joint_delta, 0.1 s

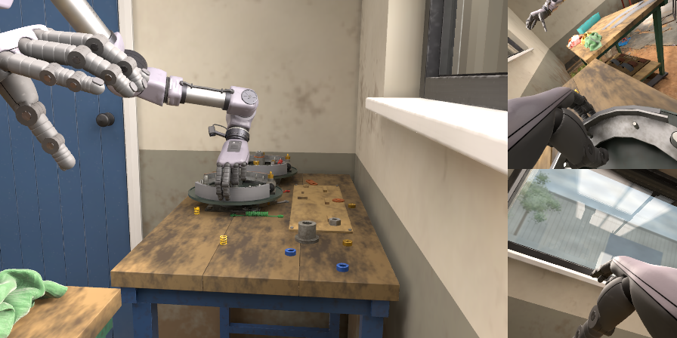R joints -37 8 140 6 -20 19, 381 -256 310, 70 26 -67, 71 -17 68, 96, tips 15 -12 123, 26 105 124, 5 106 125, -16 106 122, -40 102 103. L joints 15 38 59 70 -95 -114, 375 501 58, 0 2 -100, 7 100 2, 55, tips 15 -11 124, 24 -81 125, 5 -81 125, -11 -41 62, -27 -38 57. Torso joints 618. Base. Camera 577 -676 346, -11 98 -19, 99 11 0

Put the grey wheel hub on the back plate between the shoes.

Ri500500500 L500500500500500500499t500499500i500500500m500500500r500501503l500501502 B500500500
